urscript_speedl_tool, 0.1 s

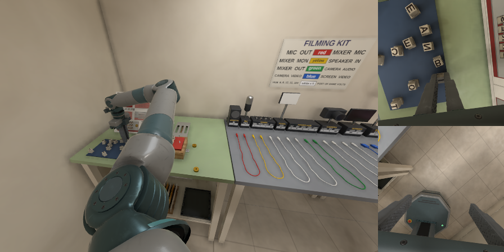R 447 270 56, 0 100 0, 50 0 -87, 128. L -409 498 661, 0 100 0, 18 0 98, 15. Base. Head 60 31. Camera 527, 0 51 86, 100 0 0

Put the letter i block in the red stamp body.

speedl(in_tool([0.000, 0.000, 0.000, 0.00, 0.00, 0.00]), a=5) # right
rq_move(0) # right
speedl(in_tool([-0.009, 0.002, -0.075, 0.00, 0.00, 0.00]), a=5) # left
rq_move(255) # left
set_base([0.000, 0.000, 0.00])
set_head([0.00, 0.00])
